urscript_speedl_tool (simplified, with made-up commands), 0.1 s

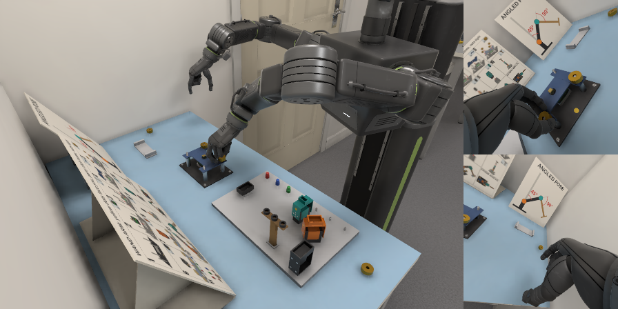R -132 406 1003, 0 100 0, -96 0 -29, 42, tips 13 2 105, 12 76 106, 5 37 62, -8 34 56, -18 33 50. L -54 506 709, 0 100 0, 92 0 40, 20, tips 22 -24 104, 20 -57 106, 5 -57 105, -8 -34 55, -17 -33 50. Base. Camera 557, -2 57 82, 100 4 0

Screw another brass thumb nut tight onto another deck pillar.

right: speedl(in_tool([0.001, -0.004, -0.003, 0.00, 0.00, 0.00]), a=5)
right: rq_move(121)
right: set_thumb([0.000, 0.000, 0.000])
right: set_index([0.000, 0.000, 0.000])
right: set_middle([0.000, 0.000, 0.000])
right: set_ring([0.000, 0.000, 0.000])
right: set_little([0.000, 0.000, 0.000])
left: speedl(in_tool([-0.007, -0.004, 0.001, 0.00, 0.00, 0.00]), a=5)
left: rq_move(229)
left: set_thumb([0.000, 0.000, 0.000])
left: set_index([0.000, 0.000, 0.000])
left: set_middle([0.000, 0.000, 0.000])
left: set_ring([0.000, 0.000, 0.000])
left: set_little([0.000, 0.000, 0.000])
set_base([0.000, 0.000, 0.00])
